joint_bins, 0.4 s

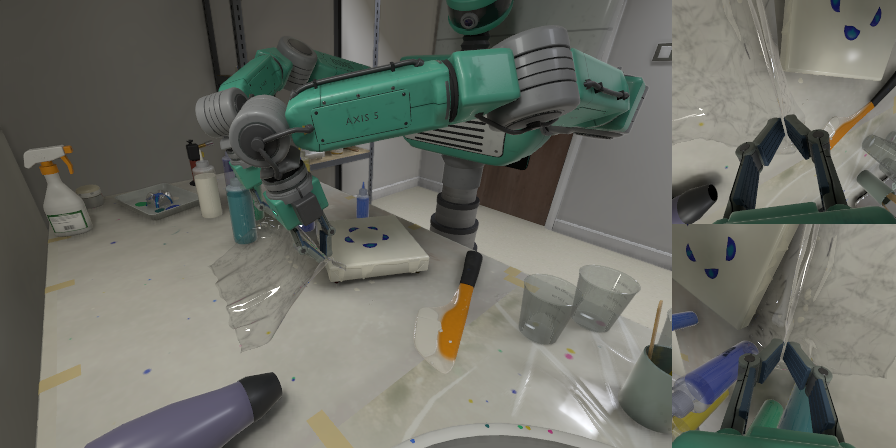R joints 105 4 57 55 137 88 -43, 568 -76 116, -35 4 -94, 93 -11 -35, 3. L joints 102 5 63 48 -53 -97 -60, 593 121 117, -35 5 -94, -93 12 35, 3. Torso joints 223. Base. Camera 850 499 397, -54 -71 -45, -79 61 -1

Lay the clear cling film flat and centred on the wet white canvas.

153 156 123 219 142 81 191 0 141 150 130 196 126 136 137 0 128 128 128 128
